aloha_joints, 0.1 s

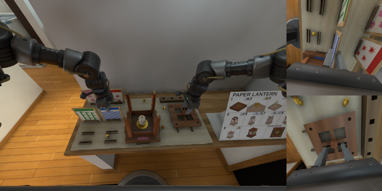R joints 101 33 -124 101 -61 4 62, 521 -279 93, 0 0 -100, 100 7 0, 44. L joints 109 25 -124 112 -60 7 86, 487 197 153, 0 0 -100, 100 4 0, 14. Torso joints 698. Base. Head 0 48. Camera 129 -8 657, 67 0 -74, 0 -100 -1
[1.903, 0.439, -2.161, 1.951, -1.047, 0.123, 1.498, 0.13, 1.754, 0.568, -2.164, 1.757, -1.062, 0.063, 1.087, 0.40, 0.698, 0.000, 0.000, 0.000, 0.000, 0.836]

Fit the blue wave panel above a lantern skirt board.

[1.903, 0.438, -2.161, 1.950, -1.047, 0.123, 1.498, 0.00, 1.754, 0.568, -2.164, 1.756, -1.062, 0.064, 1.086, 0.40, 0.698, 0.000, 0.000, 0.000, 0.000, 0.836]
